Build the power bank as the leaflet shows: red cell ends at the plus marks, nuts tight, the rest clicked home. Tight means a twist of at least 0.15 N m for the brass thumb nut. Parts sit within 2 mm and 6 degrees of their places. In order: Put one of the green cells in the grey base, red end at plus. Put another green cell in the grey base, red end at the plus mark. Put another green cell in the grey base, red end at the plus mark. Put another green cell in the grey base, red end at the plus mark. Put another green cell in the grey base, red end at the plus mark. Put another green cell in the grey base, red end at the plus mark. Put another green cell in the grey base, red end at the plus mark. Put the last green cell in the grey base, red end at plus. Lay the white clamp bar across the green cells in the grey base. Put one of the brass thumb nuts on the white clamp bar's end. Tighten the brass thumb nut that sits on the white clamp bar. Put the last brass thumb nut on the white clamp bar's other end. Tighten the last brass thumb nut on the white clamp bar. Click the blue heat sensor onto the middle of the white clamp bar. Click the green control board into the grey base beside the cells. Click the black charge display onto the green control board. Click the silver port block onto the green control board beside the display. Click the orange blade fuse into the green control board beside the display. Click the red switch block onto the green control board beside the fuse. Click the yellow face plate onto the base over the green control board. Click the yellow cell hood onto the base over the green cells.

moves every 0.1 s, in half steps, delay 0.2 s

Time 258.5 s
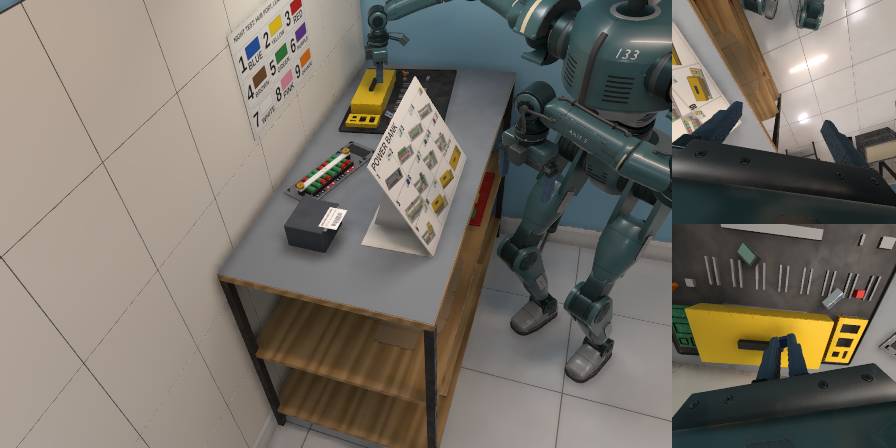C543 R511735682496600499505499400011e585659676 L583705494500600500556500417110e637669446

R522500514500518500500
R550502531500540500500
R577504548500562500500
R597504556500576500500
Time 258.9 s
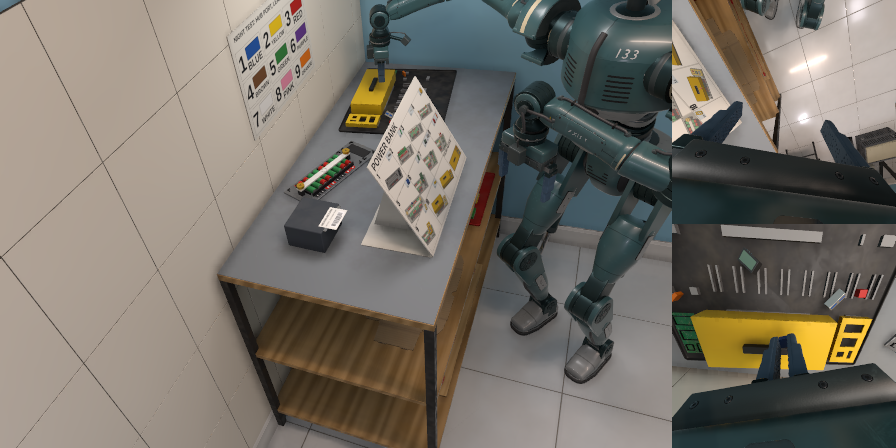C543 R516735685496600500491500400011e590657678 L582705494500600500556500417110e637669446

R612504563500588500500
R616504565500592500500
R618506564500594500500
R619506562500596500500
